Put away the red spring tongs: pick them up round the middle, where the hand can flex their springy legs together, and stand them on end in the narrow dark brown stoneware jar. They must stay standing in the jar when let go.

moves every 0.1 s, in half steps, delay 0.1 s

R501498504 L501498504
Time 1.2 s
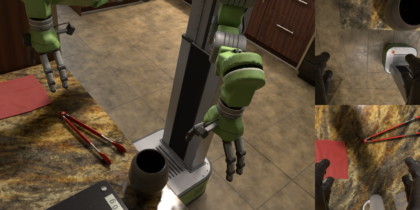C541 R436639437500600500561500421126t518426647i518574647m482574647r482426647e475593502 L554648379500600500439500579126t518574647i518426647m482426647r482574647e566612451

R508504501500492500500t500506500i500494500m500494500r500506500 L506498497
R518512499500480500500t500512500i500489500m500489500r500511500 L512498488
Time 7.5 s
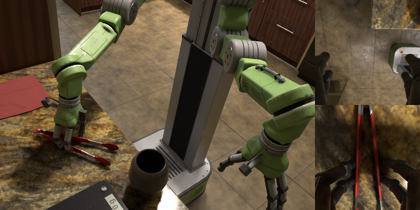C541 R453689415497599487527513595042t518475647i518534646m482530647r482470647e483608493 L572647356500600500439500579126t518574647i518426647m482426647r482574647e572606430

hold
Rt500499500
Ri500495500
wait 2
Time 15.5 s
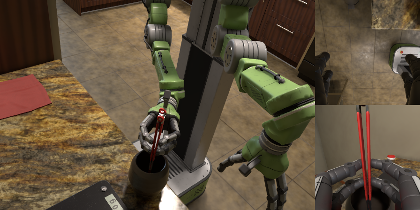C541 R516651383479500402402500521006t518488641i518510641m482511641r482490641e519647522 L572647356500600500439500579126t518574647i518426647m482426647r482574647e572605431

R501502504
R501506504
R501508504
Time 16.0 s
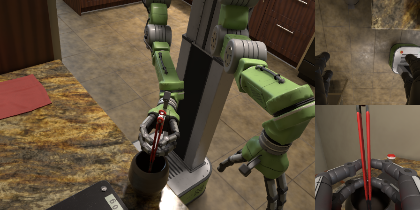C541 R516652383479500402402500521006t518488641i518510641m482511641r482490641e519647521 L572647356500600500439500579126t518574647i518426647m482426647r482574647e572605431

R500510502
R500510502
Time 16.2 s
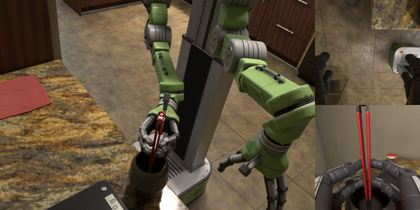C541 R516653383479500402402500521006t518488641i518511641m482511641r482490642e519648521 L572647356500600500439500579126t518574647i518426647m482426647r482574647e572605431

R499514504
R499498504
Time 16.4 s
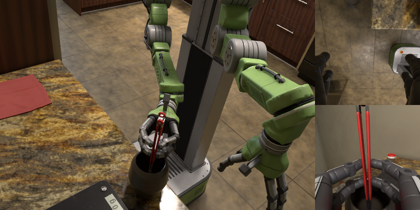C541 R516654383479500402402500521006t518488641i518511642m482511641r482490642e519647521 L572647356500600500439500579126t518574647i518426647m482426647r482574647e572605431

hold
R501498504
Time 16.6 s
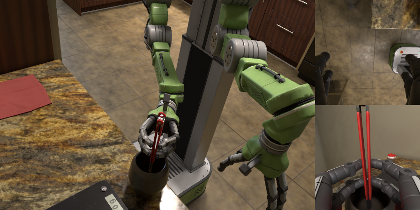C541 R516653383479500402402500521006t519488641i518511642m482511641r482490642e519647521 L572647356500600500439500579126t518574647i518426647m482426647r482574647e572605430

hold
hold
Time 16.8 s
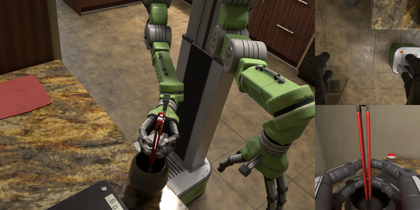C541 R516653383479501402402500521006t518488641i518511642m482511641r482490642e519647521 L572647356500600500439500579126t518574647i518426647m482426647r482574647e572605430

hold
Rt500512494i500481491m500485493r500514494
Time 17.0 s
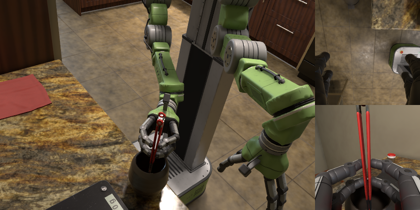C541 R516653383479501402402500521006t518488641i518511642m482511641r482490642e519647521 L572647356500600500439500579126t518574647i518426647m482426647r482574647e572605431

Rt500501500i500498500m500498500r500502500
Rt500499500i500501500m500501500r500499500
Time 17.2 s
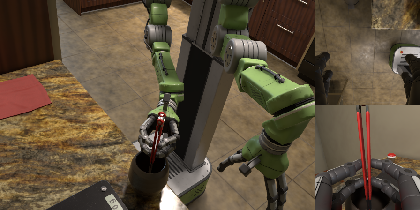C541 R516653383479500402402500521007t518488641i518511642m482511642r482490642e519647521 L572647356500600500439500579126t518574647i518426647m482426647r482574647e572605431

Rt500499500m500501500r500499500
R499498504t500499499i500501499m500501499r500499499
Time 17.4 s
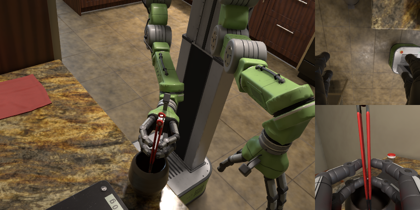C541 R516654383479501402402500521010t518487642i518512643m482513642r482488643e519647521 L572647356500600500439500579126t518574647i518426647m482426647r482574647e572605431

Rt500499499i500501499m500500499r500499499
Rt500490501i500510501m500509501r500489501
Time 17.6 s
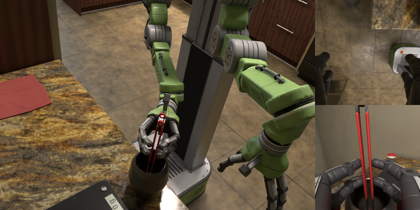C541 R516654383479500402402500521014t518484643i518514643m482516643r482486643e519647521 L572647356500600500439500579126t518574647i518426647m482426647r482574647e572605431

Rt500480503i500521503m500518502r500478503
Rt500471503i500529503m500527502r500469503
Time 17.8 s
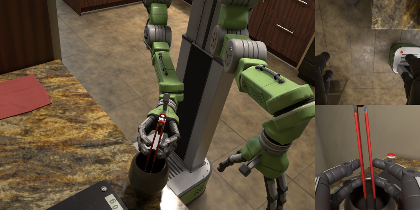C541 R516653383479500402402500521020t518481643i518517643m482520644r482483643e519647521 L572647356500600500439500579126t518574647i518426647m482426647r482574647e572605431

Rt500471502i500525502m500530500r500466500
Rt500485501i500516501m500520501r500479500
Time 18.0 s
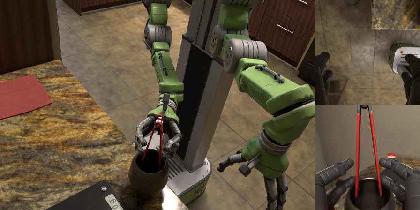C541 R516654383479501402402500521052t519464645i518533646m482534645r482465646e519648521 L572647356500600500439500579126t518574647i518426647m482426647r482574647e572605431

Rt500496500m500507500r500494500
Rm500498501r500504501
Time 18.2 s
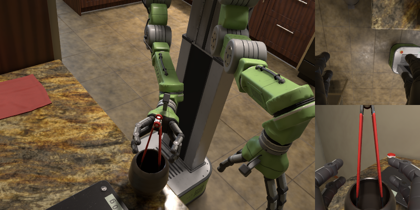C541 R516654383479501402402500521081t519449646i518546646m482552646r482447646e519648521 L572647356500600500439500579126t518574647i518426647m482426647r482574647e572605431

hold
R502498510i500501500
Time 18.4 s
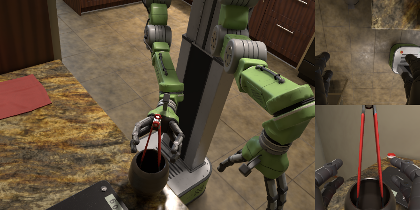C541 R516654383479500402402500521082t519450646i518548647m482552646r482448646e519648521 L572647356500600500439500579126t518574647i518426647m482426647r482574647e572605431

R506496521
R508496537t500500501m500499500
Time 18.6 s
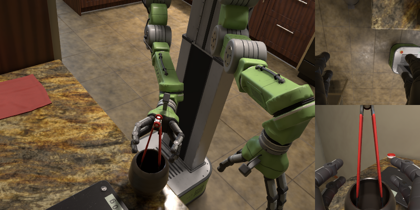C541 R516654384479500402402500521082t519450646i518548647m482550647r482450647e519648522 L572647356500600500439500579126t518574647i518426647m482426647r482574647e572605431

R511492551
R513490563
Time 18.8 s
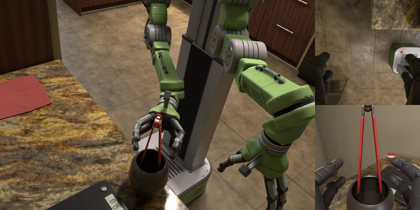C541 R517653387479501402402500521082t519450646i518549647m482550647r482450647e519649525 L572647356500600500439500579126t518574647i518426647m482426647r482574647e572605431

R516486570
R517480574
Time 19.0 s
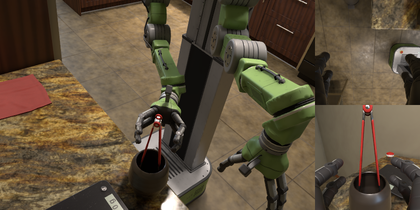C541 R519652396479501402402500521082t519450647i518549647m482549647r482450647e518652535 L572647356500600500439500579126t518574647i518426647m482426647r482574647e572605431

R517474574
R515472566
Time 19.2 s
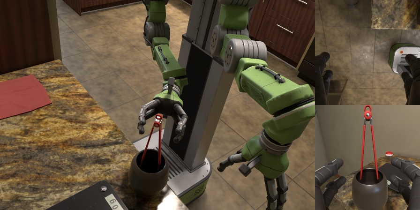C541 R520651402479501402402500521082t519450647i518549647m482549647r482450647e518653539 L572647356500600500439500579126t518574647i518426647m482426647r482574647e572605430

R513476551
R508482533
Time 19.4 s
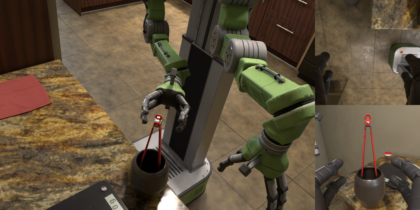C541 R522647410479501402402500521082t519450647i518549647m482549647r482450647e517654547 L572647356500600500439500579126t518574647i518426647m482426647r482574647e572605430

hold
hold
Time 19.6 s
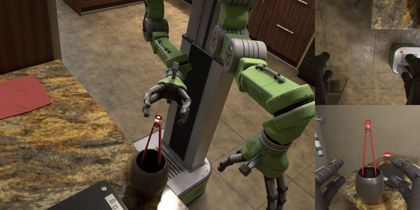C541 R523646413479501402402500521082t519450647i518549647m482549647r482450647e517654549 L572647356500600500439500579126t518574647i518426647m482426647r482574647e572605430

R500498502
hold
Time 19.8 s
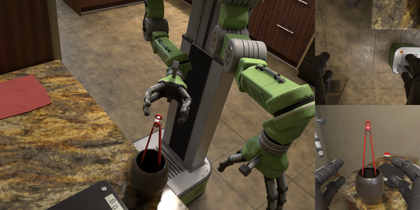C541 R523646413479501402402500521082t519450647i518549647m482549647r482450647e517654548 L572647356500600500439500579126t518574647i518426647m482426647r482574647e572605430

hold
hold
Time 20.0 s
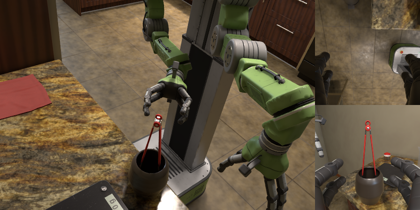C541 R523646413479501402402500521082t519450647i518549647m482549647r482450647e517654549 L572647356500600500439500579126t518574647i518426647m482426647r482574647e572605430

hold
hold
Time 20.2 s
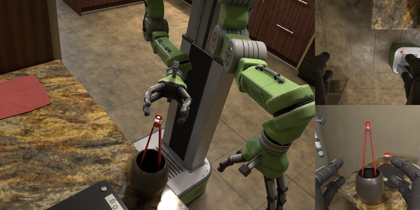C541 R523646413479500402402500521082t519450647i518549647m482549647r482450647e517654549 L572647356500600500439500579126t518574647i518426647m482426647r482574647e572605430

hold
hold
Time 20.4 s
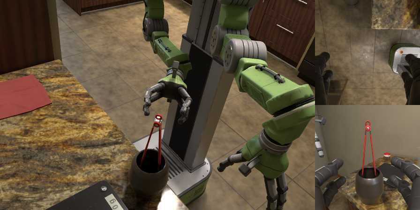C541 R523646413479500402402500521082t519450647i518549647m482549647r482450647e517654549 L572647356500600500439500579126t518574647i518426647m482426647r482574647e572605430

hold
hold
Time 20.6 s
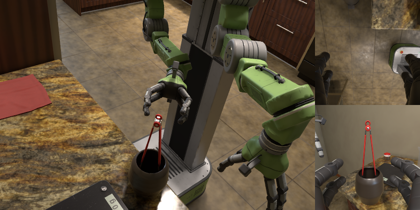C541 R523646413479500402402500521082t519450647i518549647m482549647r482450647e517654549 L572647356500600500439500579126t518574647i518426647m482426647r482574647e572605430

done
